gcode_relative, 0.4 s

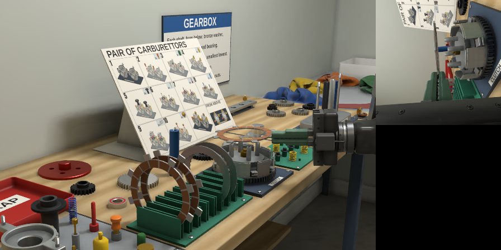R 395 -316 102, 95 -31 -7, -7 2 -100, 2. Base. Camera 713 662 394, -13 -96 -26, -99 13 1

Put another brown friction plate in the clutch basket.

G91 G1 X-1.0 Y-0.5 Z-31.9 A0.0 B0.0 C0.0 S0.0
